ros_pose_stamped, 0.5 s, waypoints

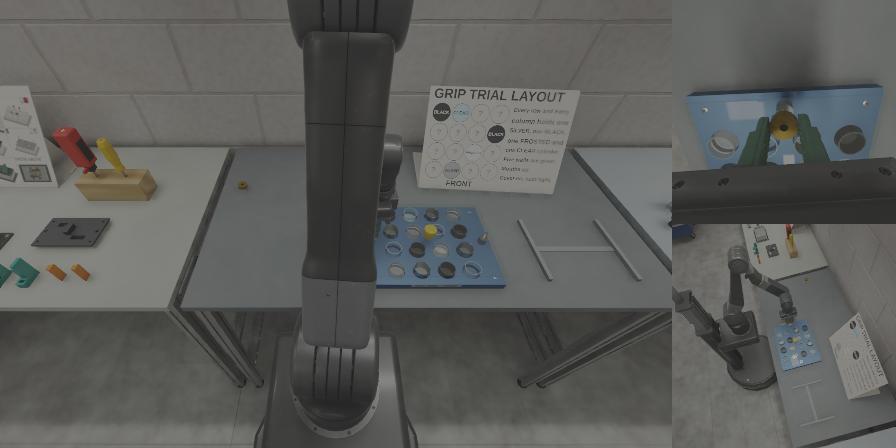R 414 -96 81, 0 0 -100, 100 4 0, 29. Base. Head 0 49. Camera -91 0 670, 66 0 -75, 0 -100 0
pose: {position: {x: 0.4143, y: -0.0963, z: 0.0806}, orientation: {x: 0.694, y: 0.720, z: -0.002, w: 0.001}}
gripper: {position: 0.0289}
base: {forward: 0.0000, left: 0.0000, turn_left: 0.000}
head: {pan: -0.001, tilt: 0.851}

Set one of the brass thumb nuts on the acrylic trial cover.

pose: {position: {x: 0.4145, y: -0.0974, z: 0.0773}, orientation: {x: 0.690, y: 0.723, z: 0.001, w: -0.002}}
gripper: {position: 0.0004}
base: {forward: 0.0000, left: -0.0001, turn_left: 0.000}
head: {pan: -0.003, tilt: 0.850}
